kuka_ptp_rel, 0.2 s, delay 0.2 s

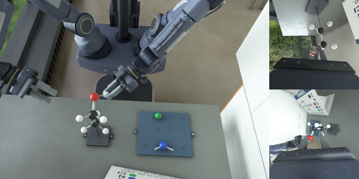R joints 36 19 22 89 32 73 146, 485 -223 327, 20 81 -55, 20 -58 -79, 41. L joints 1 23 25 134 -27 -20 -29, 411 -32 240, 51 -72 -47, 86 45 25, 24. Torso joints 494. Base. Camera 887 67 1043, -53 1 -85, -4 100 3

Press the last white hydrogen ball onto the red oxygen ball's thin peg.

R: PTP_REL {A1 -0.02, A2 -0.09, A3 0.02, A4 0.10, A5 0.01, A6 -0.06, A7 0.01}
L: PTP_REL {A1 2.37, A2 -0.84, A3 1.14, A4 1.13, A5 -2.05, A6 -0.16, A7 1.04}
L: GRIP(0.0)
SET_base({forward 0.0, left -0.2, turn_left -0.07})
